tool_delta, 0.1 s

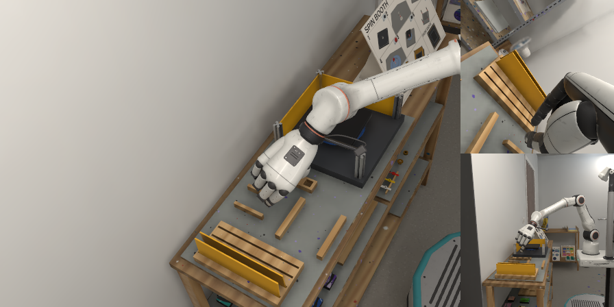R -43 1015 755, -40 90 17, -59 -11 -80, 3, tips 22 49 177, 22 84 178, 9 62 105, -14 57 94, -30 55 85. Base. Camera 1159, -11 74 67, 99 15 0

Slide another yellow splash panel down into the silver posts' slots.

R505556507498498500501t500500500i500500500m500500500r500500500l500500500 B500500500
